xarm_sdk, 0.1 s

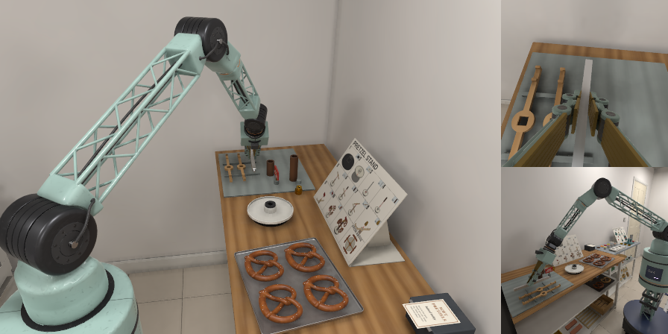R 961 -552 72, 62 -3 -79, -7 -100 -1, 15. Base. Camera -647 -336 862, 88 -11 -47, -14 -99 -2
arm.set_servo_cartesian([961.3, -552.3, 72.3, -179.0, -38.0, -4.4])
arm.set_gripper_position(72)
base.move(0.0, 0.0, 0.0)

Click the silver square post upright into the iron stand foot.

arm.set_servo_cartesian([954.7, -552.5, 102.8, -174.0, -35.9, -11.2])
arm.set_gripper_position(0)
base.move(-0.1, 0.0, 0.0)
